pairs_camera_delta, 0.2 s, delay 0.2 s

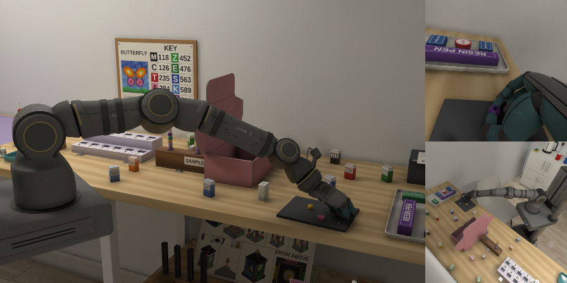R 320 183 1122, 45 73 52, 55 23 -80, 4, tips 15 26 90, 16 48 91, 6 36 59. Base. Camera 498, -1 -96 -28

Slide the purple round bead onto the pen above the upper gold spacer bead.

position x=+0 y=+0 z=+0 grip=-4 thumb thumb_x=+1 thumb_y=+5 thumb_z=-1 index index_x=+0 index_y=-5 index_z=-1 middle middle_x=+0 middle_y=+0 middle_z=-3 | base forward=+0 left=+0 turn_left=+0.0
